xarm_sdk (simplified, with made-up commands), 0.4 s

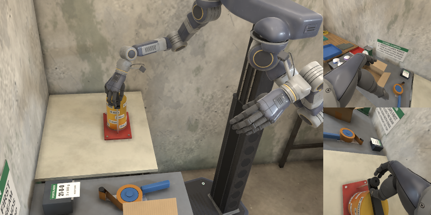R 483 -241 215, 0 0 -100, 79 61 -1, 40, tips 15 19 124, 24 74 125, 6 74 125, -10 41 65, -21 39 59. L 278 391 552, 50 -50 -71, -78 -62 -11, 96, tips 15 12 123, 21 -106 124, 4 -106 125, -13 -107 122, -28 -104 102. Base. Camera 828 1007 1132, -34 -73 -59, -92 38 7
right.set_servo_cartesian([483.2, -241.2, 214.8, -179.6, 0.0, 127.7])
right.set_gripper_position(354)
right.move_thumb(14.8, 19.1, 124.3)
right.move_index(24.0, 73.8, 124.8)
right.move_middle(6.2, 74.4, 125.0)
right.move_ring(-10.0, 40.9, 65.0)
right.move_little(-21.4, 39.4, 59.1)
left.set_servo_cartesian([277.5, 391.3, 552.5, -171.1, -43.9, -57.9])
left.set_gripper_position(850)
left.move_thumb(15.1, 12.0, 123.1)
left.move_index(21.1, -105.7, 124.2)
left.move_middle(4.0, -106.2, 125.3)
left.move_ring(-12.5, -106.9, 121.5)
left.move_little(-28.1, -104.4, 102.2)
base.move(0.0, 0.0, 0.0)

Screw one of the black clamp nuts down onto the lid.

right.set_servo_cartesian([484.4, -240.8, 215.9, -179.7, -0.3, 169.0])
right.set_gripper_position(353)
right.move_thumb(14.8, 18.4, 124.3)
right.move_index(23.9, 73.3, 124.8)
right.move_middle(6.1, 73.7, 125.0)
right.move_ring(-10.0, 39.9, 65.7)
right.move_little(-21.2, 39.6, 59.1)
left.set_servo_cartesian([278.1, 392.0, 552.2, -171.1, -43.9, -57.8])
left.move_thumb(15.0, 11.9, 123.1)
base.move(0.0, -0.1, 0.0)
